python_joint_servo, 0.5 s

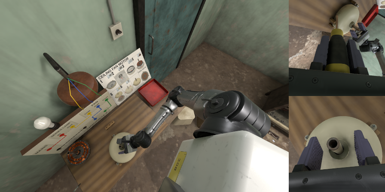R joints 21 31 -83 114 -18 -45 -126, 319 19 939, 56 59 -57, 73 -69 0, 57. L joints 23 82 -53 106 -55 49 11, 375 383 1064, 9 -70 -71, 24 -67 70, 29. Torso joints 547. Base. Camera 193 -52 1674, 23 -37 -90, -85 -53 0
right.servo_j([0.359, 0.542, -1.450, 1.989, -0.313, -0.781, -2.192])
right.gripper.move(0.057)
left.servo_j([0.396, 1.428, -0.931, 1.856, -0.963, 0.852, 0.187])
left.gripper.move(0.029)
torso.move(0.547)
base.move(0.000, 0.000, 0.000)

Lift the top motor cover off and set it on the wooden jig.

right.servo_j([0.343, 0.525, -1.447, 1.920, -0.343, -0.723, -2.170])
left.servo_j([0.396, 1.429, -0.931, 1.855, -0.960, 0.853, 0.185])
left.gripper.move(0.000)
